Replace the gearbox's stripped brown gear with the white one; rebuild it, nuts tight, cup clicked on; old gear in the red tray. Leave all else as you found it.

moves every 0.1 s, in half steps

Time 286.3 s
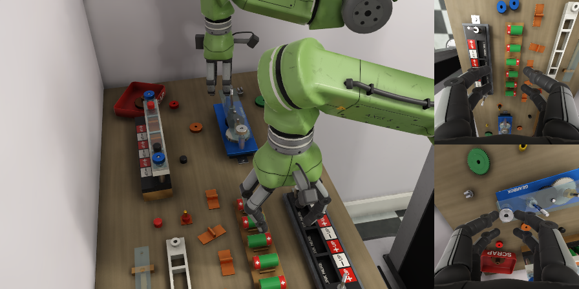C541 R495650473500600500493500400022t518481647i518519647m482518647r482480647e571597466 L520635360500600499401500483055t518536646i518464646m482464647r482536646e595590366

R502498502500506500500t500502499i500497499m500497499r500503499
R502498502500506500500t500506497i500490496m500492496r500508496
R502498500500506500500t500510496i500483493m500486494r500514494
R502498502500512502500t500512495i500480492m500484493r500516493
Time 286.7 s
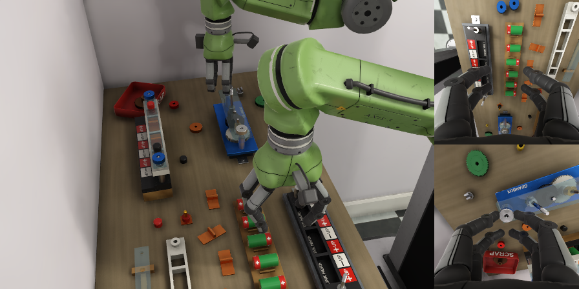C541 R495650474500600500488500401020t518482646i518518646m482508643r482491643e571597466 L520636360500600499401500483055t518536646i518464646m482464647r482536646e595590366

R505498508500546502500m500489496r500511496
R507498511500582500500t500513496r500507498
R509498513500600500500t500513496
R511498513500604500500
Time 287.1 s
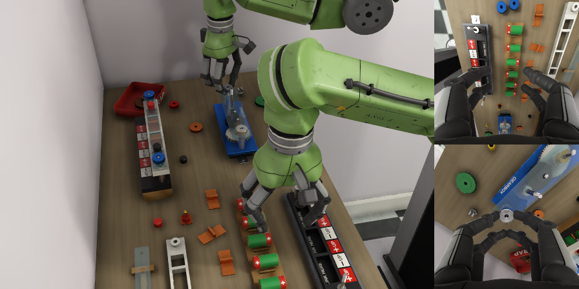C541 R496650476499600500437500422019t518483647i518518646m482506642r482494642e572598466 L520635360500600499401500483055t518536646i518464646m482464647r482536646e595590366

R513498513500606500500
R515498509500606500500
R517498506500604500500
R518498502500606500500t500511495i500483493m500495498r500504498
